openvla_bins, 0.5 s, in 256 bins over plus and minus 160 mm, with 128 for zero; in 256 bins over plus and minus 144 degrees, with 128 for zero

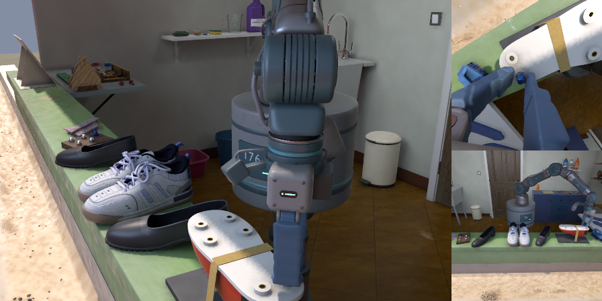R 82 145 573, 1 94 33, 24 -32 92, 24. Base. Camera 470, -1 -95 -33

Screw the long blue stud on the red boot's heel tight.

121 130 124 128 81 111 69 128 128 128
